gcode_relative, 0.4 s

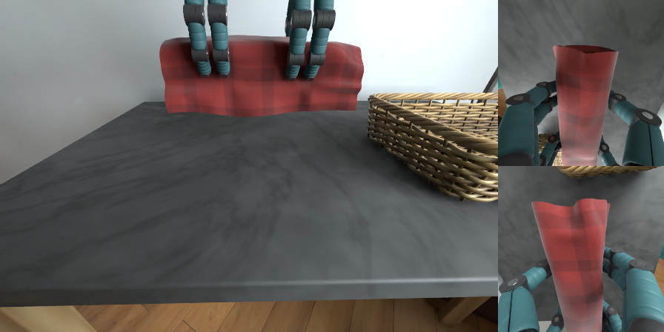R 487 -63 114, 0 -1 -100, -100 1 0, 57, tips 0 -43 145, 12 31 147, -12 31 147. L 487 44 118, 1 -1 -100, 100 1 1, 57, tips 0 41 145, 12 -33 147, -12 -33 147. Base. Head 0 32. Camera 187 1 137, 85 0 -52, 0 -100 0

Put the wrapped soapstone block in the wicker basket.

T1 G91 G1 X-8.6 Y-75.5 Z35.2 A0.0 B0.0 C0.0 S42.6
T2 G91 G1 X-8.3 Y-75.4 Z34.9 A0.0 B0.0 C0.0 S42.2
